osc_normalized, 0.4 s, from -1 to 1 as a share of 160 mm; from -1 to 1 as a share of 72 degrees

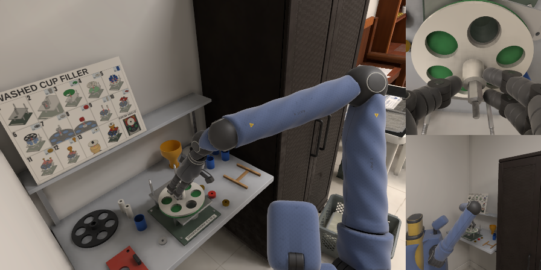R 508 184 142, 31 34 -89, -65 76 7, 26, tips 0 -26 177, 15 21 178, -15 24 178. Base. Camera -241 216 838, 83 -15 -54, -24 -97 -10

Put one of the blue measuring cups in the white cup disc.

[0.222, -0.017, 0.207, 0.076, 0.161, -0.348, 0.43, 0.000, -0.043, 0.000, 0.000, 0.055, 0.000, 0.000, 0.041, -0.001, 0.000, 0.000, 0.000]
